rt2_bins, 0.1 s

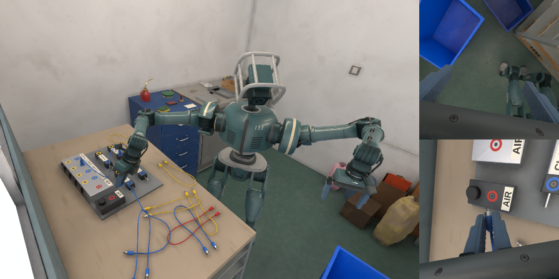R 519 -447 135, 30 -31 -90, -94 4 -33, 12. L 381 412 242, 0 0 -100, 0 -100 0, 110. Base. Camera 1092 78 817, -83 -22 -52, -30 95 8

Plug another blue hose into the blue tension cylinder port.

0 114 111 129 145 125 122 255 128 128 128 128 128 128 0 128 128 128
